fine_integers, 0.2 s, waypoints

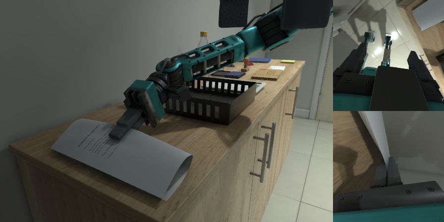R 538 -325 778, 63 64 -43, 30 31 90, 6. L 403 -76 993, 0 0 -100, 0 -100 0, 94. Camera 521 124 987, -17 -93 -34, -98 19 -3
53843,-32482,77843,8994,21849,13732,635,40265,-7637,99264,31415,12,-10,9400

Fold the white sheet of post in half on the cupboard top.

52410,-33873,76999,9403,22788,12681,762,40269,-7630,99279,31415,12,-2,9400
